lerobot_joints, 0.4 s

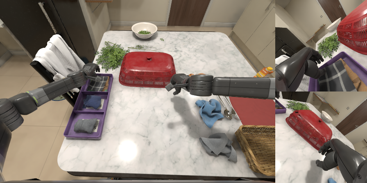R joints 89 54 -111 121 31 -58 84, 466 -190 137, 10 1 -99, 99 10 11, 26, tips 15 27 124, 21 67 125, 4 68 125, -13 68 122, -28 70 110. L joints 57 42 -79 70 6 -23 73, 664 272 57, 42 -5 -91, -90 10 -42, 24, tips 15 -27 124, 21 -66 125, 4 -66 125, -12 -67 122, -28 -69 110. Torso joints 318. Base. Head 0 52. Camera 79 0 641, 60 0 -80, 0 -100 0
{"right_j1.pos": 89.3, "right_j2.pos": 53.9, "right_j3.pos": -111.3, "right_j4.pos": 120.9, "right_j5.pos": 30.7, "right_j6.pos": -58.3, "right_j7.pos": 84.2, "right_grip.pos": 27, "right_thumb_x.pos": 14.9, "right_thumb_y.pos": 26.6, "right_thumb_z.pos": 124.3, "right_index_x.pos": 20.9, "right_index_y.pos": 67.1, "right_index_z.pos": 125.3, "right_middle_x.pos": 4.3, "right_middle_y.pos": 67.6, "right_middle_z.pos": 125.4, "right_ring_x.pos": -12.7, "right_ring_y.pos": 67.8, "right_ring_z.pos": 121.5, "right_little_x.pos": -27.8, "right_little_y.pos": 69.8, "right_little_z.pos": 109.5, "left_j1.pos": 57.4, "left_j2.pos": 41.9, "left_j3.pos": -78.8, "left_j4.pos": 70.2, "left_j5.pos": 6.1, "left_j6.pos": -22.7, "left_j7.pos": 73.4, "left_grip.pos": 25, "left_thumb_x.pos": 14.8, "left_thumb_y.pos": -27.3, "left_thumb_z.pos": 124.4, "left_index_x.pos": 21.0, "left_index_y.pos": -66.1, "left_index_z.pos": 125.4, "left_middle_x.pos": 3.7, "left_middle_y.pos": -66.4, "left_middle_z.pos": 125.4, "left_ring_x.pos": -12.4, "left_ring_y.pos": -67.0, "left_ring_z.pos": 121.6, "left_little_x.pos": -27.8, "left_little_y.pos": -68.9, "left_little_z.pos": 109.5, "t1.pos": 317.9, "forward.pos": 0.0, "left.pos": 0.0, "turn_left.pos": 0.0, "pan.pos": 0.0, "tilt.pos": 51.9}

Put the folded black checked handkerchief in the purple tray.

{"right_j1.pos": 89.3, "right_j2.pos": 54.0, "right_j3.pos": -111.3, "right_j4.pos": 120.9, "right_j5.pos": 30.6, "right_j6.pos": -58.3, "right_j7.pos": 84.2, "right_grip.pos": 27, "right_thumb_x.pos": 14.9, "right_thumb_y.pos": 27.1, "right_thumb_z.pos": 124.3, "right_index_x.pos": 20.9, "right_index_y.pos": 67.1, "right_index_z.pos": 125.2, "right_middle_x.pos": 4.3, "right_middle_y.pos": 67.2, "right_middle_z.pos": 125.4, "right_ring_x.pos": -12.6, "right_ring_y.pos": 67.1, "right_ring_z.pos": 121.4, "right_little_x.pos": -27.7, "right_little_y.pos": 70.0, "right_little_z.pos": 109.5, "left_j1.pos": 61.6, "left_j2.pos": 41.2, "left_j3.pos": -83.1, "left_j4.pos": 68.6, "left_j5.pos": 13.1, "left_j6.pos": -22.7, "left_j7.pos": 70.4, "left_grip.pos": 24, "left_thumb_x.pos": 14.8, "left_thumb_y.pos": -28.3, "left_thumb_z.pos": 124.4, "left_index_x.pos": 20.9, "left_index_y.pos": -66.6, "left_index_z.pos": 125.2, "left_middle_x.pos": 3.7, "left_middle_y.pos": -65.4, "left_middle_z.pos": 125.4, "left_ring_x.pos": -12.4, "left_ring_y.pos": -66.4, "left_ring_z.pos": 121.6, "left_little_x.pos": -27.8, "left_little_y.pos": -67.9, "left_little_z.pos": 109.5, "t1.pos": 317.9, "forward.pos": 0.1, "left.pos": 0.1, "turn_left.pos": 0.0, "pan.pos": -0.1, "tilt.pos": 51.8}
